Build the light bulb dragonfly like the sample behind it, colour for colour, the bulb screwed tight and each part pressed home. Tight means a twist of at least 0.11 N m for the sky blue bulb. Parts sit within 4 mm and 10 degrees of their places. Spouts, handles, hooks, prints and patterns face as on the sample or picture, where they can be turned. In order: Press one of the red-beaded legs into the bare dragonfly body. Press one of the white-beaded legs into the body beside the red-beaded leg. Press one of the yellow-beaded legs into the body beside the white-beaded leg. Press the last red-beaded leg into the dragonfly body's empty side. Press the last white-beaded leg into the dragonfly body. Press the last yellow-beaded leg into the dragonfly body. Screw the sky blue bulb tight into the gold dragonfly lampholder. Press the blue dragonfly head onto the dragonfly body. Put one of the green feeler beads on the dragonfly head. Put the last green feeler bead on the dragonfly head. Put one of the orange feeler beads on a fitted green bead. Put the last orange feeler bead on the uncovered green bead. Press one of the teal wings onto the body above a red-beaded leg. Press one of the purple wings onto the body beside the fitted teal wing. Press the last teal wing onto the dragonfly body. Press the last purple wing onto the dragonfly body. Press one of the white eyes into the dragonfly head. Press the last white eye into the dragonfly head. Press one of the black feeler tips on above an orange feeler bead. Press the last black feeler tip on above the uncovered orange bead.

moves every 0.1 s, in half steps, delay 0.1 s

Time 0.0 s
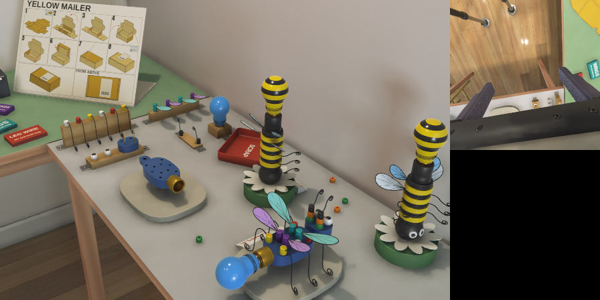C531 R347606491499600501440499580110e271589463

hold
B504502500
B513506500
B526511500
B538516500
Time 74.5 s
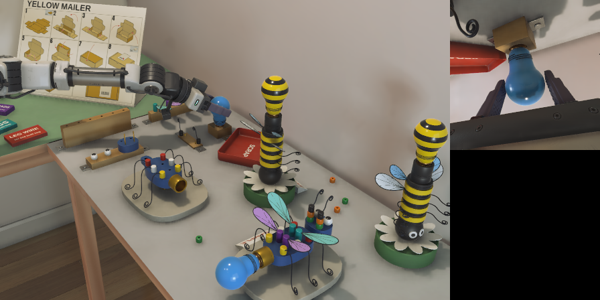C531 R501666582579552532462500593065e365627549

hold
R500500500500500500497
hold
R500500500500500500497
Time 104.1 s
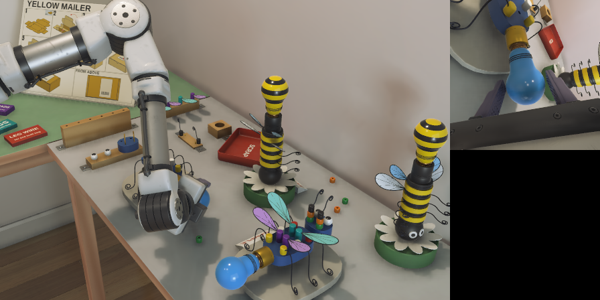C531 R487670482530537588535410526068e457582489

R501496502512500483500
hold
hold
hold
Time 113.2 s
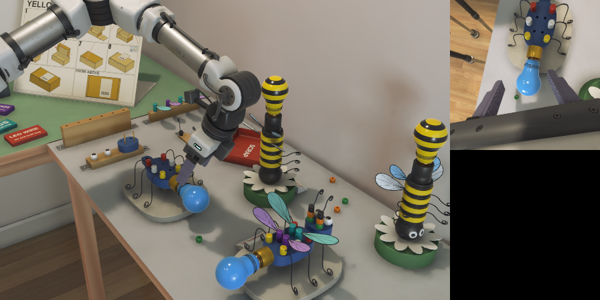C531 R481653485460590515534500594073e429574528

R440500585500402485500e367528598
R442500584504400485500e358518579
R443502586506400484500
R445500590508402485500e353508544
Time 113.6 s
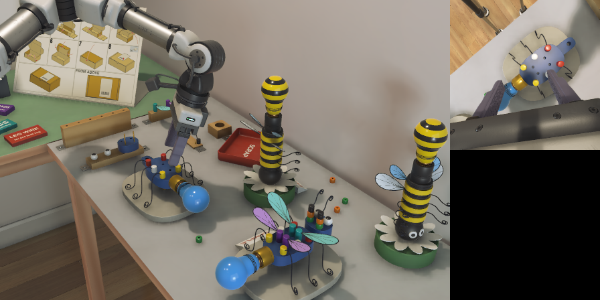C531 R468653502471595489464500593073e399577545

R444500592510402489500
R444502592514402491500e367500513
R443502595514400493500e376500503
R441500596517400494500e387496495
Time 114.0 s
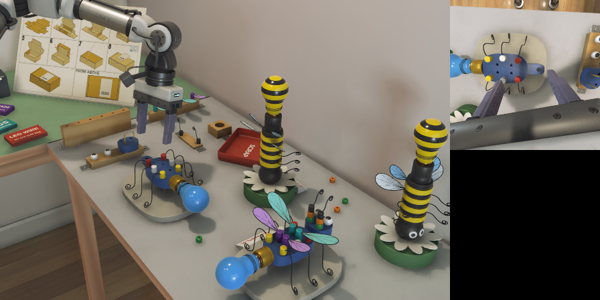C531 R457654522491598483412500547073e371578549

R440502599517402499500e399504492
R439504597517402503500e418498485
R443518591515408504500e441490483
R451536580513420505500e463486486
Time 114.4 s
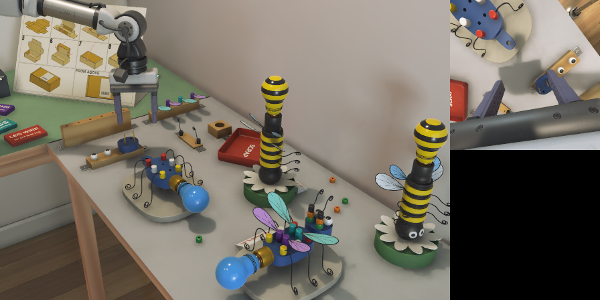C531 R444654542501600493403500477073e353577546

R461546558511442506500
R477540535506466504500
R492524515503484501500
R497510504
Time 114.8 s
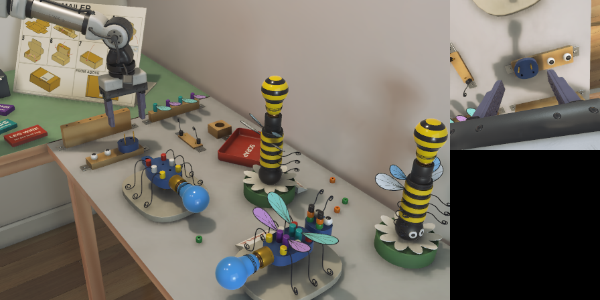C531 R438662553501600500417500444073e350577545

hold
hold
R500500500
R500506500
R498518501
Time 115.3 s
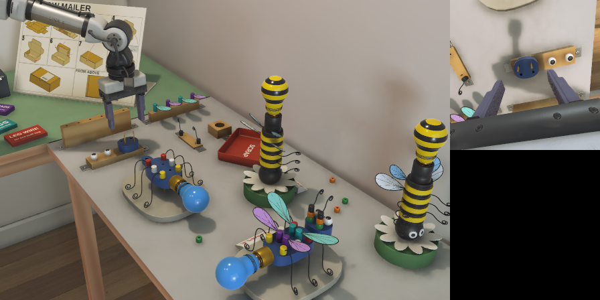C531 R437663553501600500418500443073e350578546

R498538501501500502500
R497560499
R499566498e511530510
R499554498e511524508
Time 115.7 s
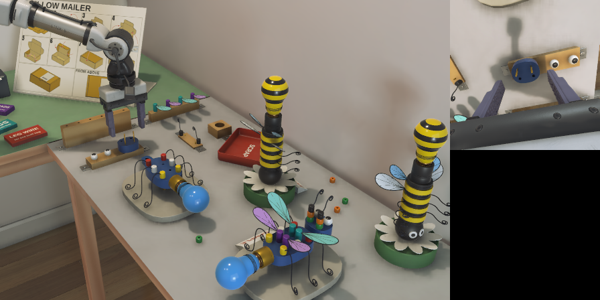C531 R437672553500600500418500443073e352583548

R500536500e507516506
R500524500
R500516500
hold
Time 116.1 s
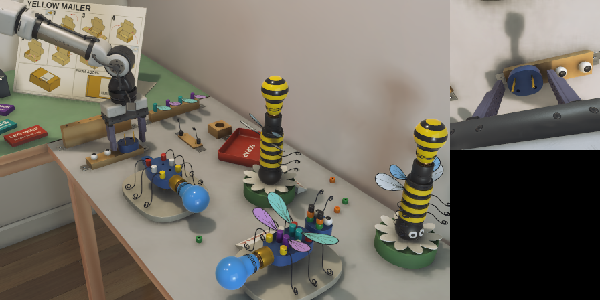C531 R437680553500600500418500443073e353586548

hold
R498498501500500500460
R498500501500500500460
R500500500500500500460
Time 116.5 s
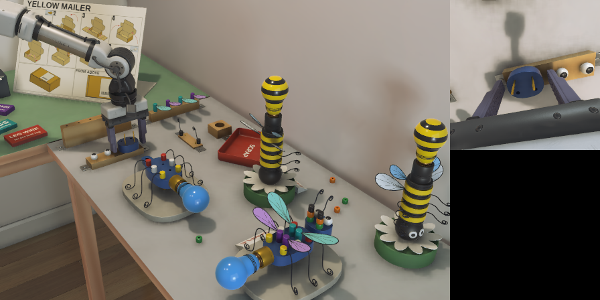C531 R437680553500600500418500443073e353586548

hold
R500500500500500500460
R500500500500500500490
R500500500500500500490
R500500500500500500490
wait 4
R500490500
R502476499
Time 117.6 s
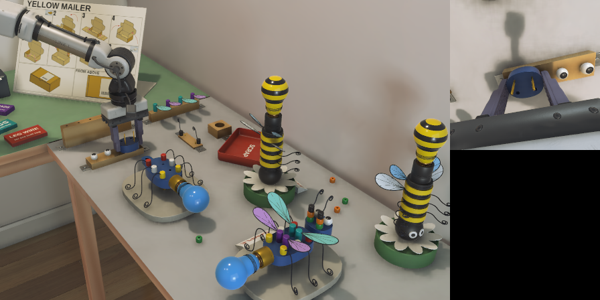C531 R437680553500600500418500443054e353586548

R507452490
R513434476e502460490
R525430451e516454492
R540442426e528482503
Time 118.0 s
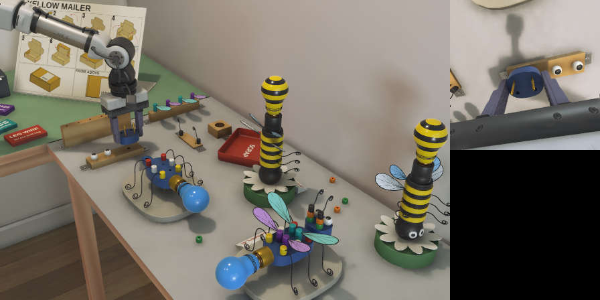C531 R439669550500600500418500443054e354579547

R552466407498498501500e544510513
R555488401
R552496407500498500500
R541500423
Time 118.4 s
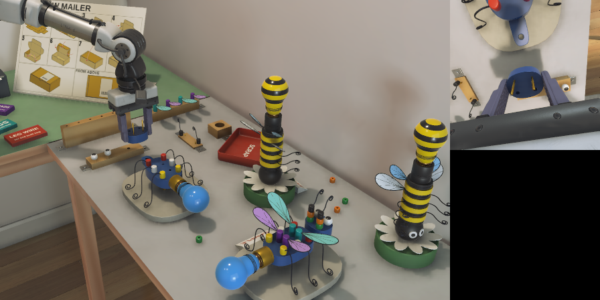C531 R449663531500600500419500442054e365580549

R527500450
R514500474
hold
hold
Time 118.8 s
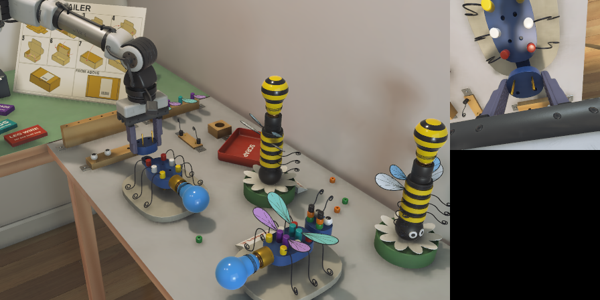C531 R454663521500600500419500441054e371580549

hold
R500504500500498500500
R500508500
R501510502500498500500
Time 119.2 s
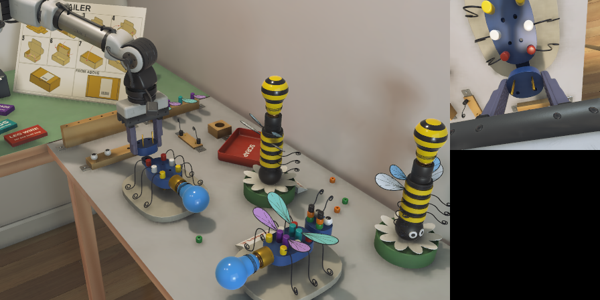C531 R454664521500600500419500441054e371580550

R501512502499496503500
R500512500
R500512500e504498498
R500510500
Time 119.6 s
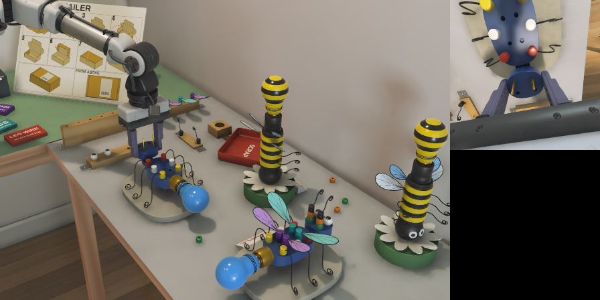C531 R454666521499600500420499439054e372581550

R500510500
R500512500
R500516500
R500518500
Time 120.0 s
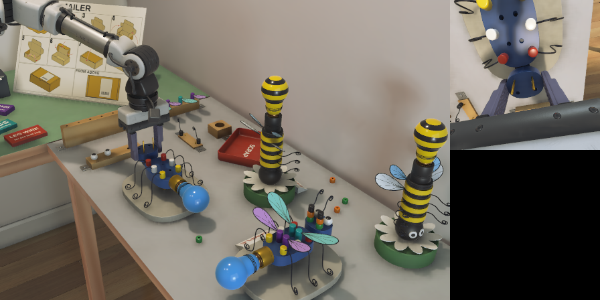C531 R454668521499600500420499439054e373582550

R500520500
R500522500
R500522500
R500526500
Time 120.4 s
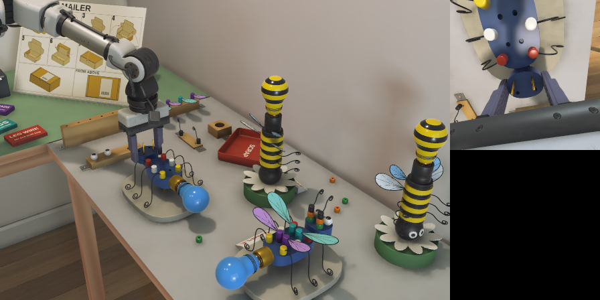C531 R454669521499600500420500439054e373583550

R500530500
R503502501500500500500
hold
hold
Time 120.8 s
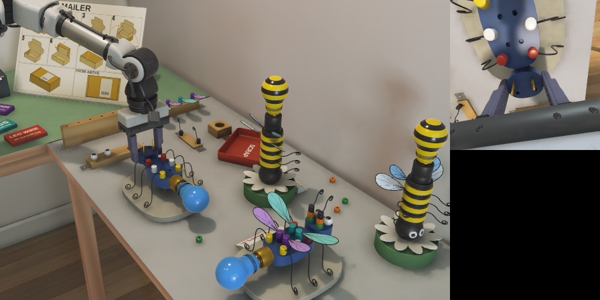C531 R454669521499600500420500440054e372583550

R500502500
hold
hold
R500500500498500501500
hold
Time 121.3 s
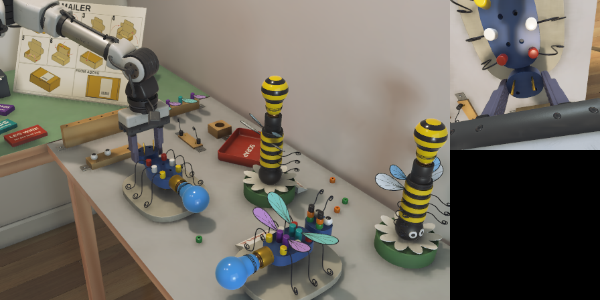C531 R454669521499600501420500440054e373583550

R500502500
R499504498
R500506500
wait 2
R500500500
hold
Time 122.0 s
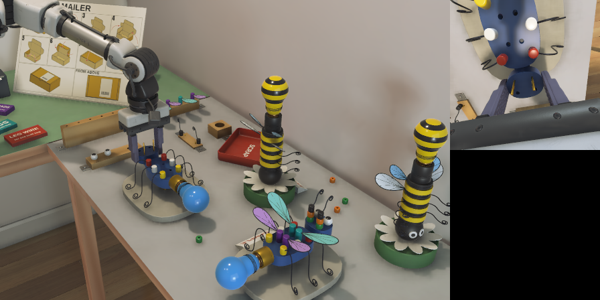C531 R454669521499600500420499440054e373583550

hold
hold
R500500500500500500510
hold
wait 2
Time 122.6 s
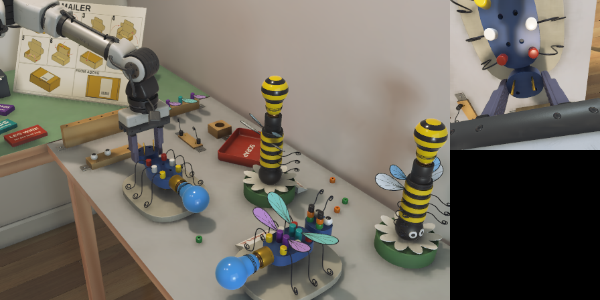C531 R454669521499600500420500440064e373583550

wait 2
R500498500
R500492500
R502474495500508500460
R507448486500522500460
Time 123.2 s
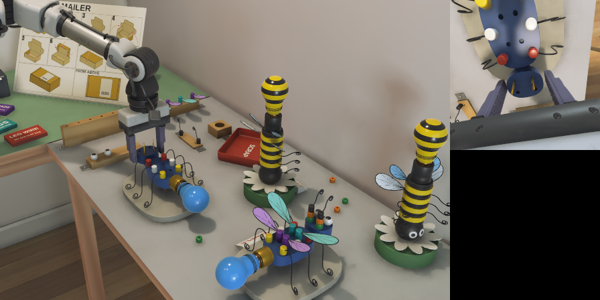C531 R454667521499600500420499440064e372582550

R513434476499540498460
R522444463499566498461e524482495
R530462451500584500500e543494498
R534482445500594500500e555508499
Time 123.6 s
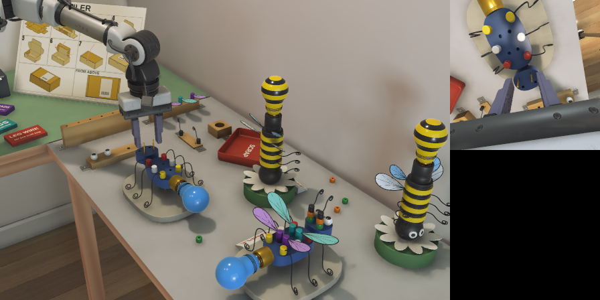C531 R458656515500600500404500472026e377578549

R534496445500598500500e557520500
R535500444500600500500e560520501
R535502442499600498500e561520498
R535502442499600498500e561520494
